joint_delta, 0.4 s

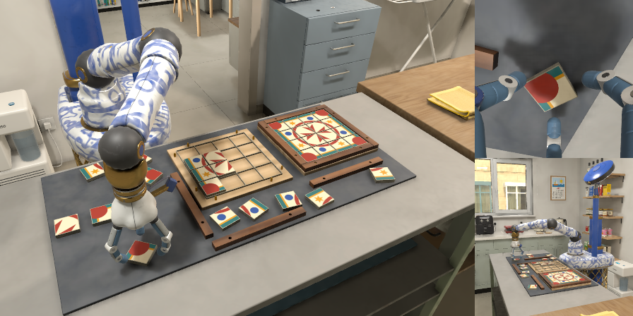R joints -29 63 -67 74 57 78 -24, 621 -48 42, 0 0 -100, 98 -21 0, 69, tips 0 -42 147, 37 22 147, -37 22 147. Torso joints 520. Base. Camera 1181 -119 680, -70 37 -61, 46 89 1

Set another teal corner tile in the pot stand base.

R500509512510507480496478t500513500i490494500m512494500 B500500500
